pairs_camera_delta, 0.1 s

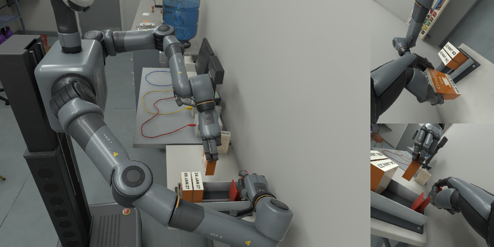R 193 224 806, -3 49 87, 8 -86 50, 0, tips 35 78 94, 30 110 120, 6 40 65, -13 38 60. L 85 89 875, 19 78 59, -10 -59 80, 73, tips 17 -2 124, 28 -92 125, 6 -92 125, -13 -42 57. Camera 747, 6 -81 -58

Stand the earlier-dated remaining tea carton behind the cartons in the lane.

R: position x=+1 y=+0 z=+0 rotation rx=+0.2 ry=+0.3 rz=+0.3 thumb thumb_x=+0 thumb_y=+0 thumb_z=+0 index index_x=+1 index_y=+0 index_z=+0 middle middle_x=+0 middle_y=-1 middle_z=+0 ring ring_x=+0 ring_y=+0 ring_z=+0 | L: position x=+2 y=+29 z=-38 rotation rx=-0.2 ry=+0.4 rz=-0.1 grip=-15 thumb thumb_x=+2 thumb_y=-9 thumb_z=+0 index index_x=+0 index_y=+5 index_z=+0 middle middle_x=+0 middle_y=+4 middle_z=+0 ring ring_x=+0 ring_y=-1 ring_z=-1
